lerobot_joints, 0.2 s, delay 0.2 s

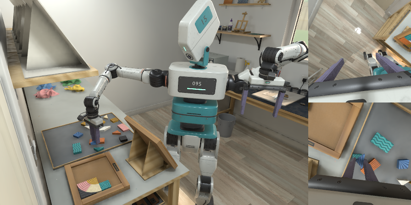R joints 71 103 -92 102 -90 70 29, 281 -572 71, 0 0 -100, -49 -87 0, 31. L joints -11 130 37 114 -46 91 -138, 340 280 382, 0 0 -100, 0 -100 0, 128. Torso joints 396. Base. Camera 1253 -22 804, -90 -17 -41, -19 98 1
{"right_j1.pos": 71.4, "right_j2.pos": 103.0, "right_j3.pos": -92.1, "right_j4.pos": 102.1, "right_j5.pos": -90.1, "right_j6.pos": 69.5, "right_j7.pos": 28.6, "right_grip.pos": 24, "left_j1.pos": -11.5, "left_j2.pos": 130.2, "left_j3.pos": 37.4, "left_j4.pos": 114.0, "left_j5.pos": -45.7, "left_j6.pos": 90.9, "left_j7.pos": -138.0, "left_grip.pos": 100, "t1.pos": 396.2, "forward.pos": 0.0, "left.pos": 0.0, "turn_left.pos": 0.0}

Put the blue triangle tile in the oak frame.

{"right_j1.pos": 71.7, "right_j2.pos": 84.4, "right_j3.pos": -86.5, "right_j4.pos": 94.6, "right_j5.pos": -92.9, "right_j6.pos": 75.6, "right_j7.pos": 65.5, "right_grip.pos": 16, "left_j1.pos": -11.5, "left_j2.pos": 130.2, "left_j3.pos": 37.4, "left_j4.pos": 114.0, "left_j5.pos": -45.7, "left_j6.pos": 90.8, "left_j7.pos": -138.1, "left_grip.pos": 100, "t1.pos": 396.2, "forward.pos": 0.0, "left.pos": 0.0, "turn_left.pos": 0.0}
